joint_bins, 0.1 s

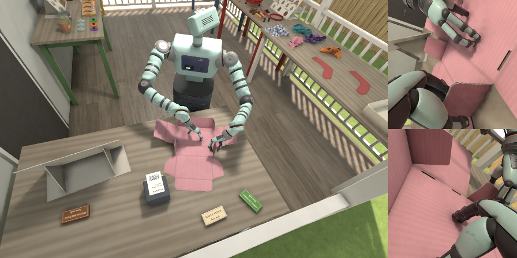R joints 78 28 -74 81 85 -52 17, 527 68 812, 1 1 -100, 40 92 1, 81, tips 12 -9 104, 17 87 105, 2 90 104. L joints 52 39 -21 76 95 -80 -48, 634 203 848, 40 4 -92, -12 99 -1, 24, tips 12 -21 104, 18 -58 106, 3 -58 105. Torso joints 204. Base. Camera 1263 75 1839, -61 -2 -79, -12 99 7

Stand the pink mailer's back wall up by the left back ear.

128 128 128 128 128 128 128 255 128 128 128 128 128 128 128 128 128 128 128 128 128 128 128 128 75 128 128 128 128 128 128 128 128 128 128 128 128 128
